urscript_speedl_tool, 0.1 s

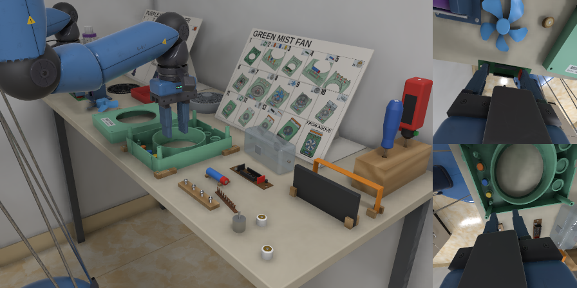R -96 354 843, -1 100 0, 80 1 61, 33. L -448 366 1205, -1 100 1, 59 1 -81, 71. Base. Camera 451, 0 42 91, 100 0 0

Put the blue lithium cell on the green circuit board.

speedl(in_tool([-0.198, 0.058, 0.063, 0.00, 0.00, 0.00]), a=5) # right
rq_move(164) # right
speedl(in_tool([0.017, 0.235, -0.039, 0.00, 0.00, 0.00]), a=5) # left
rq_move(92) # left
set_base([0.000, 0.000, 0.00])
